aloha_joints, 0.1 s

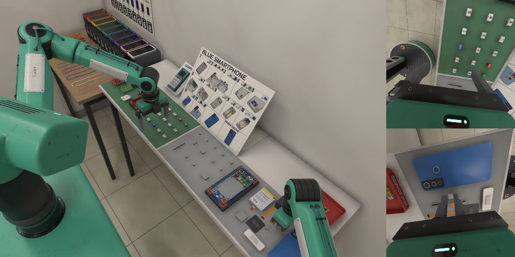R joints 65 42 -66 101 73 -99 143, 590 -220 27, 0 1 -100, -100 -1 0, 17. L joints -42 118 29 117 102 -67 -48, 486 387 86, 0 0 -100, 100 2 0, 110. Torso joints 605. Base. Camera 138 -329 839, 43 55 -71, 80 -61 1
[-0.728, 2.055, 0.514, 2.049, 1.781, -1.173, -0.831, 1.00, 1.137, 0.738, -1.150, 1.767, 1.280, -1.732, 2.493, 0.16, 0.605, 0.000, 0.000, 0.000]

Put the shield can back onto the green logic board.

[-0.731, 2.056, 0.513, 2.049, 1.779, -1.170, -0.831, 1.00, 1.129, 0.740, -1.171, 1.760, 1.270, -1.707, 2.506, 0.16, 0.606, 0.000, 0.000, 0.000]
